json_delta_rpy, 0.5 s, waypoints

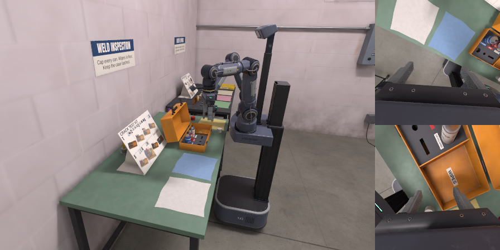R 360 24 155, 8 17 -98, 92 -39 0, 72. L 296 570 402, 0 0 -100, 36 -93 0, 110. Base. Camera 148 1643 804, 21 -89 -40, -97 -24 2

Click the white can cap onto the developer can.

{"right": {"position": {"x": -98.0, "y": -94.0, "z": -53.3}, "rotation": {"roll": -10.0, "pitch": 4.7, "yaw": 3.8}, "grip": 0.68}, "left": {"position": {"x": 0.4, "y": 0.3, "z": -0.2}}}
